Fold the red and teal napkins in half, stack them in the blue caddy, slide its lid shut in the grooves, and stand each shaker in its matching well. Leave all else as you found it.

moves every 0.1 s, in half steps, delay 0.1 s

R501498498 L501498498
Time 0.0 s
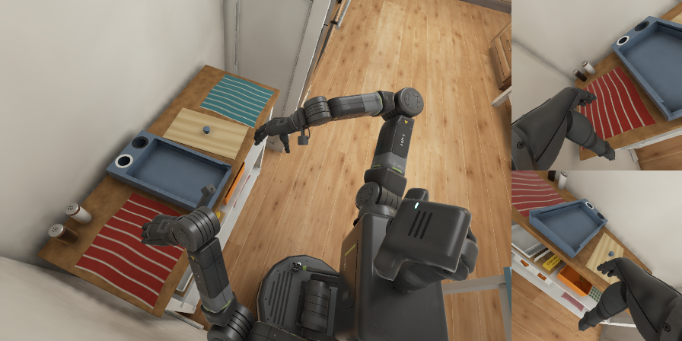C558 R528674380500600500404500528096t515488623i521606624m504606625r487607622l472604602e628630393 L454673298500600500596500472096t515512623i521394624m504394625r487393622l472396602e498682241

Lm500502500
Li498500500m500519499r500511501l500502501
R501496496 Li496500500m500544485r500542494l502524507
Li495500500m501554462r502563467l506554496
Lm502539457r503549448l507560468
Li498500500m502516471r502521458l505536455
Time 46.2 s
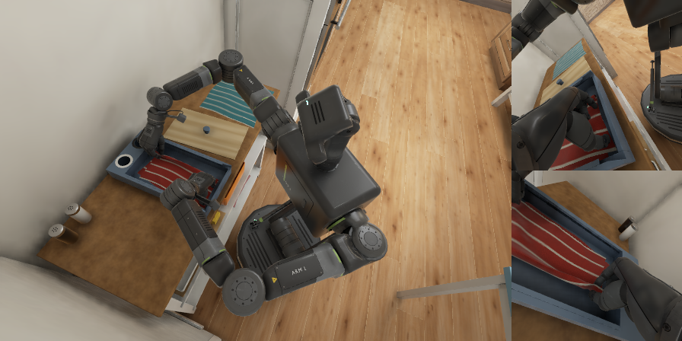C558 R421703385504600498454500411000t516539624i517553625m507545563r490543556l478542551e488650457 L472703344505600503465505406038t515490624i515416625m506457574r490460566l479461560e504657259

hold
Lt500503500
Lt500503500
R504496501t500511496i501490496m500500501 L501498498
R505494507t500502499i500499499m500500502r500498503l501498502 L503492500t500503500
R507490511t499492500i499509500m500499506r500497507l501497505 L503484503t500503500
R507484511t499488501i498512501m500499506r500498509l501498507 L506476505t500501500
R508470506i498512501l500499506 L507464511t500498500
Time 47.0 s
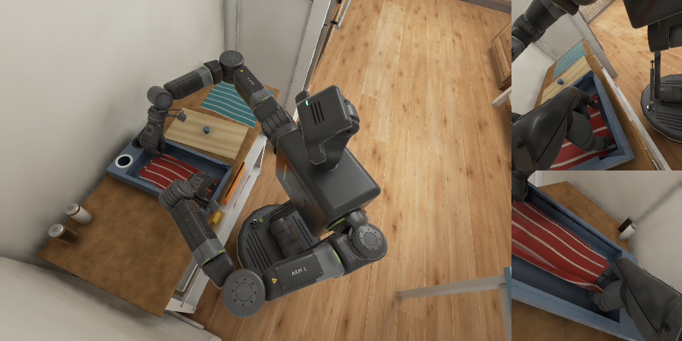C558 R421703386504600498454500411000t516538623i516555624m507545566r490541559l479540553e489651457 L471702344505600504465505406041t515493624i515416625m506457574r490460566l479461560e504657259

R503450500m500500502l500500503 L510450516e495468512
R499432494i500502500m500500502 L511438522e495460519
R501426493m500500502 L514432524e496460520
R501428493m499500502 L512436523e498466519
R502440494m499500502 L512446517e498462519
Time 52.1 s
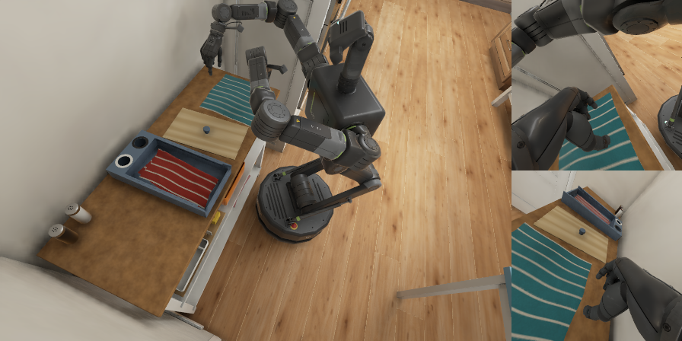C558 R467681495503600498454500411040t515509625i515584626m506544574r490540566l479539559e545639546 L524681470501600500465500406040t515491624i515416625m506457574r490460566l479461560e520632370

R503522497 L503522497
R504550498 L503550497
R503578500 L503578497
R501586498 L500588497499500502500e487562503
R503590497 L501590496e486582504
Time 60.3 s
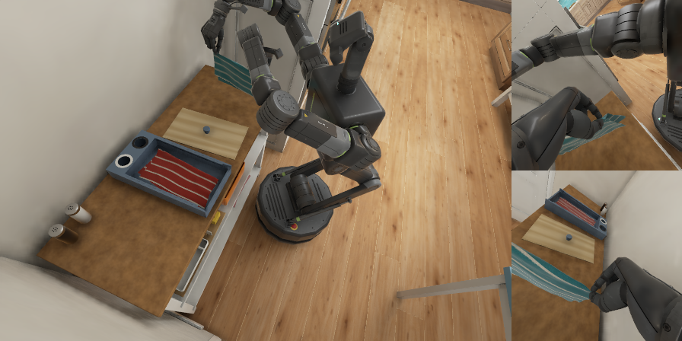C558 R468661496503600498441500419000t514536624i517549624m506545563r490543556l478541551e548635545 L520661462501600499451500413000t514459623i517445624m506455563r490457556l478458551e523623369

B534537554
B540543563
R498498493 B542545566
B539543563
R506496508500502500500 L508498509 B534538556
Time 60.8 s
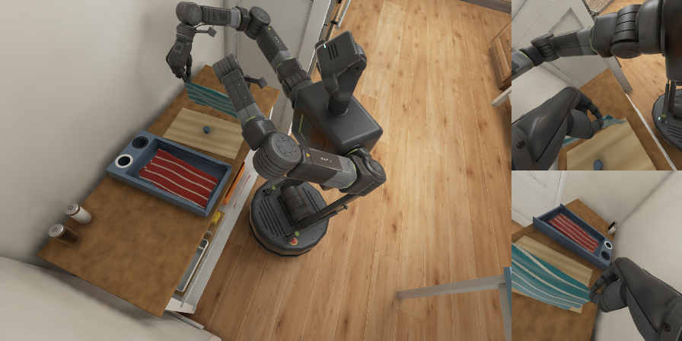C558 R441662441504600500459501409000t514537624i517549624m506545563r490543556l478541551e513635511 L498661419502600501470501404000t514459623i517445624m506455563r490457556l478458551e522623332

B527530544
Rt502513496 B518519528
B507508511
hold
hold
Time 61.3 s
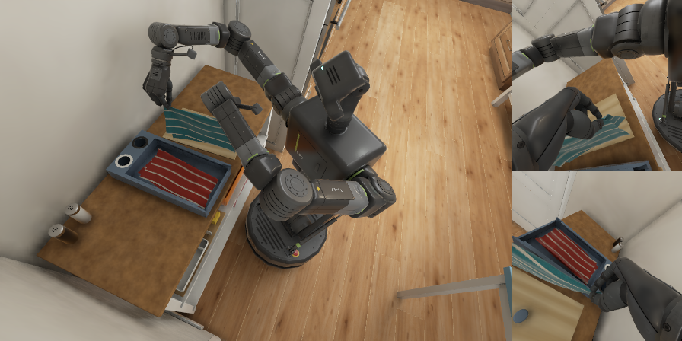C558 R433661411504600500469501405000t514537624i517550625m506545563r490543556l478541551e492636483 L492661395501600501481501402000t514459623i517445624m506455563r490457556l478458551e526623308

hold
L499498489500500500500
R500498490
hold
hold
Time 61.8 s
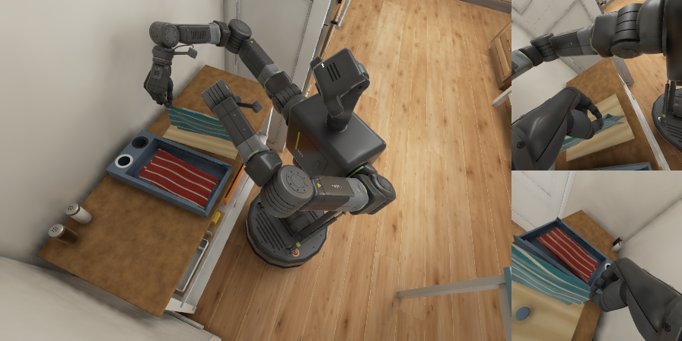C558 R433661412504600500469501405000t514537624i517550625m506545563r490543556l478541551e492635483 L492661395501600500481500402000t514459623i517445624m506455563r490457556l478458551e526623308

L505498504
hold
hold
hold
hold
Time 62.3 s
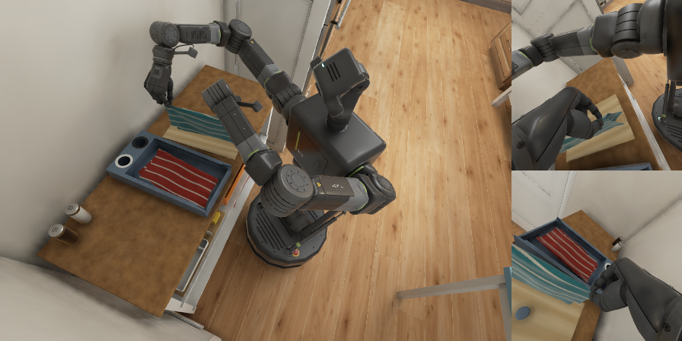C558 R433661412504600500469501405000t514537624i517550625m506545563r490543556l478541551e492635483 L492661396501600500481500402000t514459623i517445624m506455563r490457556l478458551e526623308

hold
hold
hold
hold
hold
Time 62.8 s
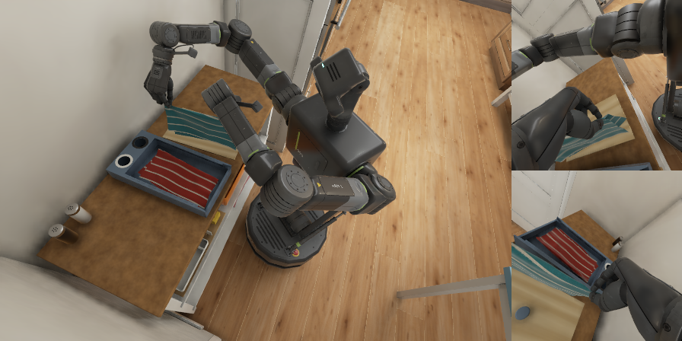C558 R433661412504600500469501405000t514537624i517550625m506545563r490543556l478541551e492635483 L492661396501600500481500402000t514459623i517445624m506455563r490457556l478458551e526623308

hold
hold
hold
hold
hold
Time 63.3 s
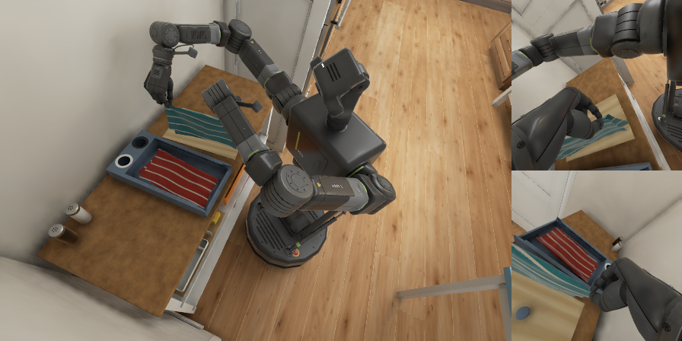C558 R433661412504600500469501405000t514537624i517550625m506545563r490543556l478541551e492635483 L492661396501600500481500402000t514459623i517445624m506455563r490457556l478458551e526623308

hold
hold
hold
hold
hold
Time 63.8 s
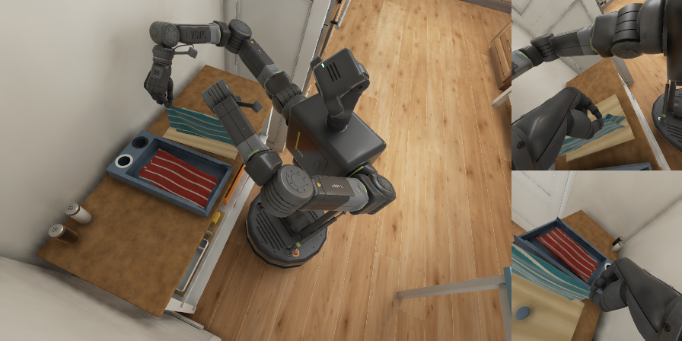C558 R433661412504600500469501405000t514537624i517550625m506545563r490543556l478541551e492635483 L492661396501600500481500402000t514459623i517445624m506455563r490457556l478458551e526623308

hold
hold
hold
hold
hold
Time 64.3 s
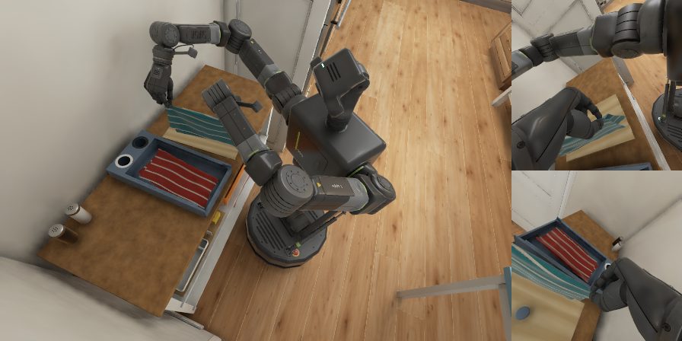C558 R433661412504600500469501405000t514537624i517550625m506545563r490543556l478541551e492635483 L492661396501600500481500402000t514459623i517445624m506455563r490457556l478458551e526623308

hold
hold
hold
hold
hold
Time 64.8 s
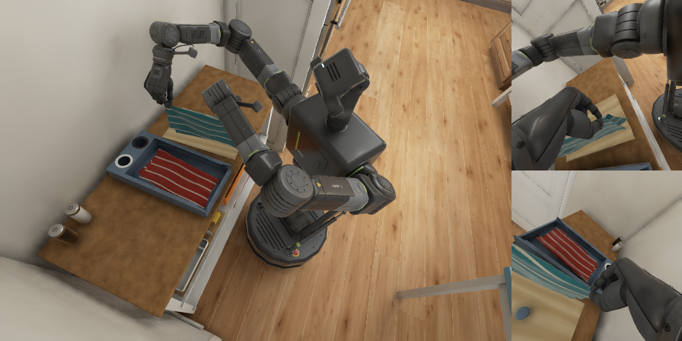C558 R433661412504600500469501405000t514537624i517550625m506545563r490543556l478541551e492635483 L492661396501600500481500402000t514459623i517445624m506455563r490457556l478458551e526623308

hold
hold
hold
hold
hold
R497508487500502500500 L494510482500502500500
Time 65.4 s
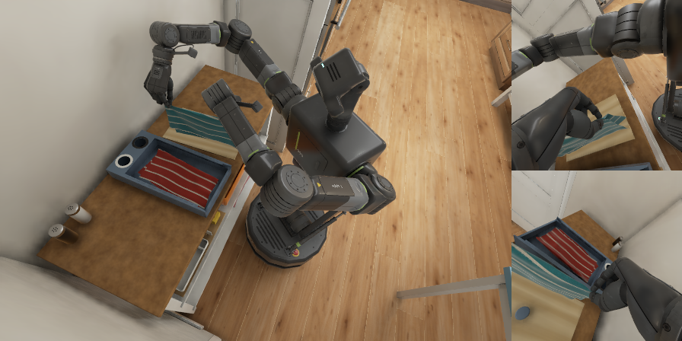C558 R433661412504600500469501405000t514537624i517550625m506545563r490543556l478541551e492635483 L492661396501600500481500402000t514459623i517445624m506455563r490457556l478458551e526623308

R487522474500506500500 L485522465500506500500
R479536457500508500500 L474536440500508500500
R475544448500510500500 L467544429500510500500
R473548444500510500500 L464550421500510500500e495540468
R472548446499510502500 L462550423500510500500e496538473
